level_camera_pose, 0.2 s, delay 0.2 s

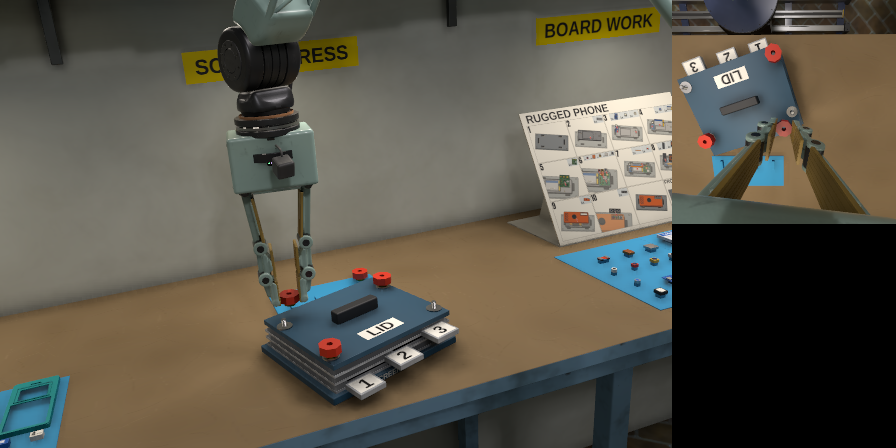R -106 365 824, 0 100 1, -98 0 -18, 28. Base. Camera 1277, -3 31 95, 100 9 0
R474591456500600501402500482028 B500500500

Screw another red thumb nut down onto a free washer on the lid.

R471592449500600499413500451001
